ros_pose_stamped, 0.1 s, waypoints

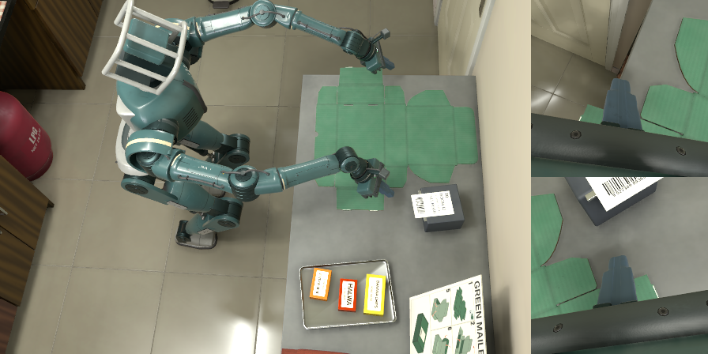R 763 -256 884, 62 -13 -77, -18 -98 2, 0. L 767 228 875, 63 13 -77, 19 -98 -1, 0. Base. Camera 655 -1036 2591, -15 43 -89, 99 9 -12
right_pose: {position: {x: 0.7626, y: -0.2564, z: 0.8839}, orientation: {x: 0.938, y: -0.083, z: 0.334, w: 0.042}}
right_gripper: {position: 0.0000}
left_pose: {position: {x: 0.7668, y: 0.2276, z: 0.8753}, orientation: {x: -0.936, y: -0.090, z: -0.338, w: 0.037}}
left_gripper: {position: 0.0000}
base: {forward: 0.0000, left: 0.0000, turn_left: 0.000}

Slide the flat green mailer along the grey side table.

right_pose: {position: {x: 0.7810, y: -0.2570, z: 0.8450}, orientation: {x: 0.923, y: -0.089, z: 0.372, w: 0.045}}
right_gripper: {position: 0.0002}
left_pose: {position: {x: 0.7762, y: 0.2272, z: 0.8476}, orientation: {x: -0.922, y: -0.097, z: -0.372, w: 0.040}}
base: {forward: -0.0004, left: 0.0003, turn_left: 0.000}
